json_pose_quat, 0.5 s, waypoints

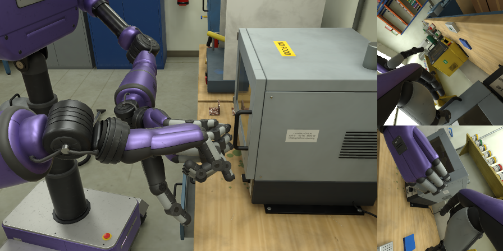R 881 -557 241, 57 -7 -82, 53 79 30, 81, tips 26 9 218, 26 154 220, 10 77 130, -17 71 116, -37 69 104. L 884 -339 257, 96 20 17, -21 98 0, 50, tips 26 -44 217, 37 -120 219, 7 -120 219, -22 -121 213, -48 -125 192. Camera 988 -1104 772, -22 82 -53, 97 25 -1
{"right": {"position": [0.881, -0.557, 0.241], "rotation": [0.292, 0.317, 0.900, 0.064], "gripper": 0.081, "thumb": [0.026, 0.009, 0.218], "index": [0.026, 0.154, 0.220], "middle": [0.010, 0.077, 0.130], "ring": [-0.017, 0.071, 0.116], "little": [-0.037, 0.069, 0.104]}, "left": {"position": [0.884, -0.339, 0.257], "rotation": [0.760, -0.067, 0.641, 0.080], "gripper": 0.050, "thumb": [0.026, -0.044, 0.217], "index": [0.037, -0.120, 0.219], "middle": [0.007, -0.120, 0.219], "ring": [-0.022, -0.121, 0.213], "little": [-0.048, -0.125, 0.192]}}

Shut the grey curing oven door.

{"right": {"middle": [0.011, 0.076, 0.129], "ring": [-0.018, 0.071, 0.115]}, "left": {"position": [0.842, -0.348, 0.258], "rotation": [0.762, -0.071, 0.638, 0.084], "gripper": 0.049, "middle": [0.007, -0.121, 0.219], "little": [-0.048, -0.124, 0.192]}}
